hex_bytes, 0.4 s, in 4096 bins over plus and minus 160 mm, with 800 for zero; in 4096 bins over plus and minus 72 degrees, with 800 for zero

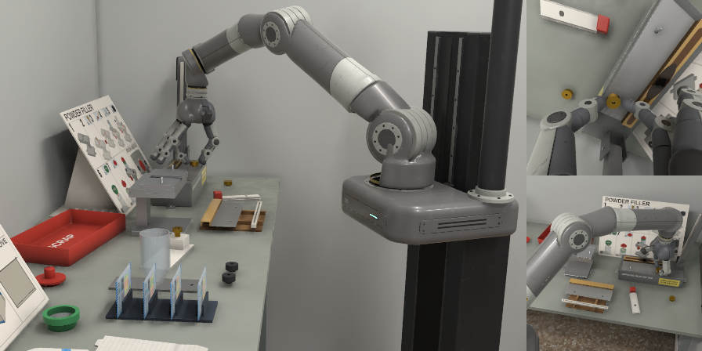R -196 393 1961, -5 100 -2, -91 -5 -41, 27, tips 0 -27 175, 30 110 169, 0 23 177, -30 110 169. Base. Camera 493, 0 22 98, 100 -2 0

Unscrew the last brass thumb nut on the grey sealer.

80480C80F8047CFBF9DB380082C81680088D78D8007C681780087F78D800800800
